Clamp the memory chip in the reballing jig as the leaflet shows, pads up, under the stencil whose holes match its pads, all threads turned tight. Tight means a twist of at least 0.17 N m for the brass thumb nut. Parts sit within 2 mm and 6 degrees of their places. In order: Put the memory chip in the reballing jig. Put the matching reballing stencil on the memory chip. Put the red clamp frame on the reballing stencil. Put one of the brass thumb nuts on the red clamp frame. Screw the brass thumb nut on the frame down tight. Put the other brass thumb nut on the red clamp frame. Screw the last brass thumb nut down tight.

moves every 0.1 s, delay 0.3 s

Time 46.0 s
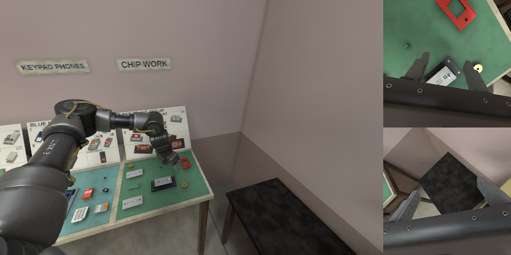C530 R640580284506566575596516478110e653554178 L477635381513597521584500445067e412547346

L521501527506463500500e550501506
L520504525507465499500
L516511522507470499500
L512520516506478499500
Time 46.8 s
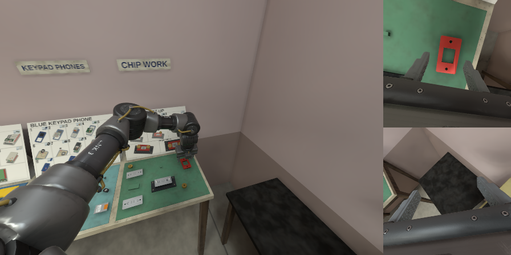C530 R640581284506566575596516478110e653554178 L492641400488593533595501532067e448553352

hold
L500500500500500500500
hold
L500503502500499500491
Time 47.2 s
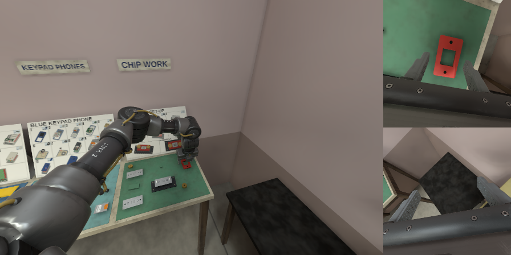C530 R640580284506566575596516478110e653554178 L492644400488593534594500533067e451556352

L499510506
L499514507500499499500
L499514504
L500509501
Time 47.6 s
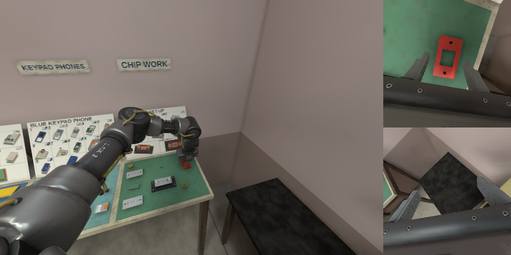C530 R640580284506566575596516478110e653554178 L492645400487593534594500534067e451556352

hold
hold
L500500500500500500486
hold
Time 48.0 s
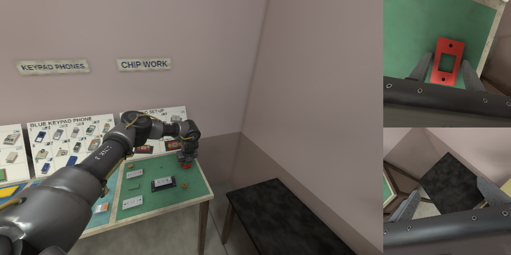C530 R640580284506566575596516478110e653554178 L492650402488593534594500534058e452560352

hold
hold
hold
hold
